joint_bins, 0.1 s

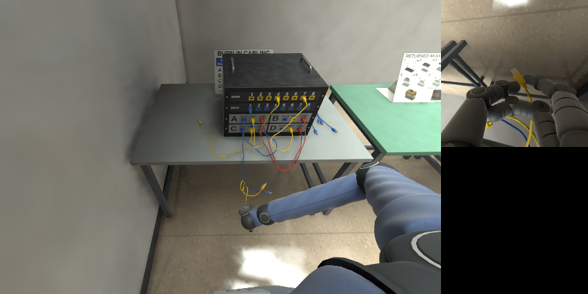R joints 43 46 -108 99 -1 -73 29, 584 -325 495, 52 -34 -78, 39 91 -13, 0, tips 0 0 168, 15 25 176, -15 -24 120. Torso joints 756. Base. Head -14 46. Camera 133 -26 1572, 67 -16 -72, -24 -97 0

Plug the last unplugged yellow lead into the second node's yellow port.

129 128 123 125 128 128 130 0 128 128 128 128 128 128 128 128 128 128 128 128 128 128 128
